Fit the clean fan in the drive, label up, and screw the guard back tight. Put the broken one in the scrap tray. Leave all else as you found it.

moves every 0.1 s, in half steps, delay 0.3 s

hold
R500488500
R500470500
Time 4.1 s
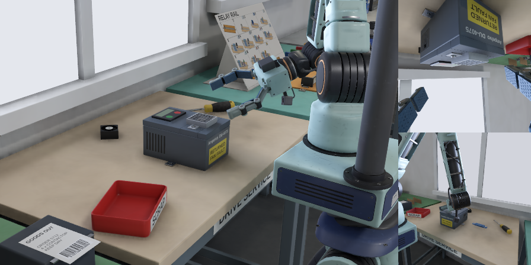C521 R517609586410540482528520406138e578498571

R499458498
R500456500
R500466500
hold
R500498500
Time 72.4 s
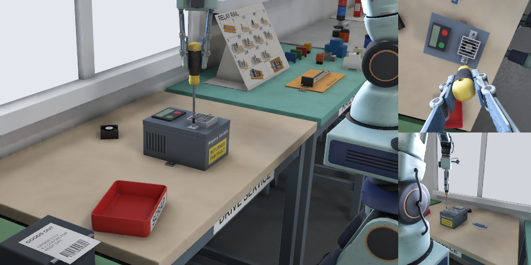C521 R500579571500600500600500496031e586488569

R500510500
hold
R500508500
hold
R500508500500492500500
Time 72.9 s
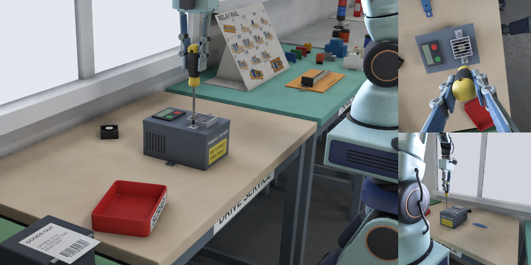C521 R500580571500600500589500455031e585488568

R500508500500452500500
R501508497500408500500
R501508497500388500500
R502508499500384500500
R502508499500384500500
R503508501500384500500e500500515
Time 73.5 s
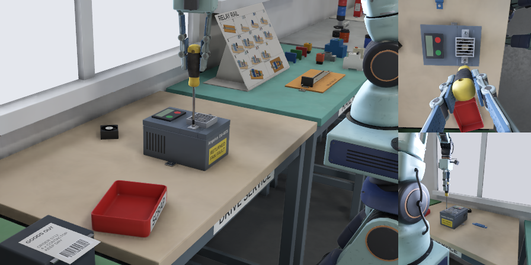C521 R500580571500600500599500488031e585488568

R501508502500384500500
R501508502497384499500
R501508502499384498500
R501508502500384500500
R501508502500384500500
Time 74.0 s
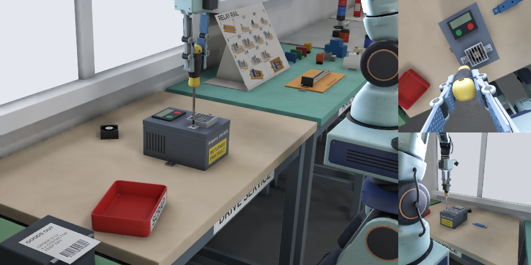C521 R500580571500600501557500582031e586488571

R501508502500384500500
R499508503499382498500
R499508503499384498500
R499508503500384500500
R499508503500384500500
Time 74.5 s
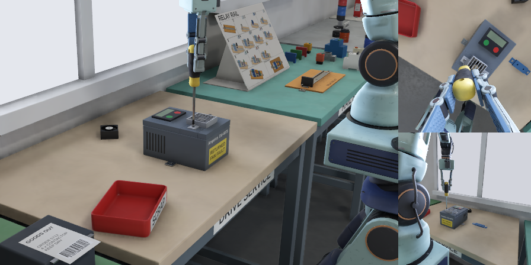C521 R501580572500600500455499589031e586488573

R499508503500384500500
R499508503499384498500
R498508501500382500500e495506524
R498508501500384500500
R496508502500384500500
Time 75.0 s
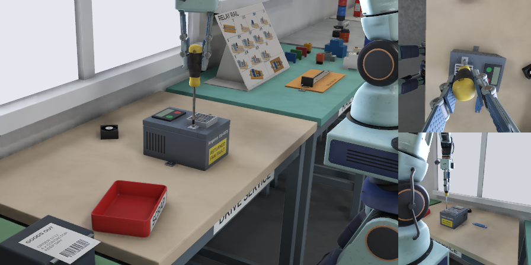C521 R500580572500600500400500502031e586489576

R496506502500396500500
R498494501500460500500
R501484502500534500500
R504486500502578499500
R504496500502600499500
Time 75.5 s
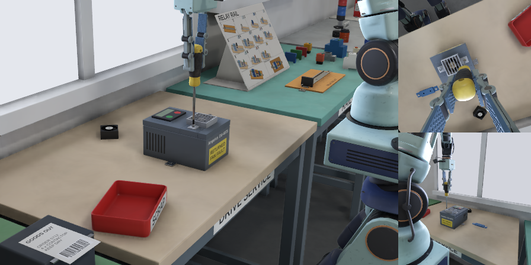C521 R500580572500600500448500414031e585490582

R502502499500608500500
R502500499500610500500
R504500498500608500500
R504500498500608500500
R502500499502610499500
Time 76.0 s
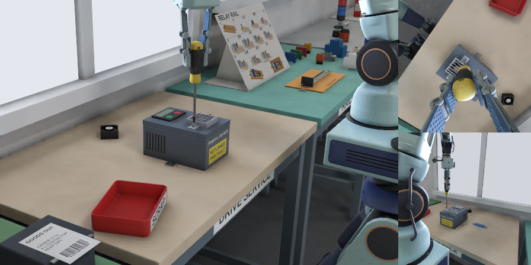C521 R500578572500600500405500467031e586489578

R501502497502610499500
R501502497500610500500
R501500497500610500500
R499500498500610500500
R498500496500608500500
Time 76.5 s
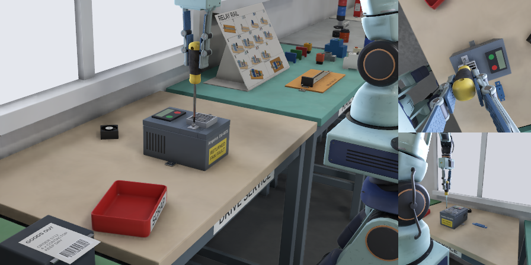C521 R501578572500600500424500565031e586488574

R499500498500610500500
R499502498500602500500
R499508498500562500500
R500514500500522500500
R500512500
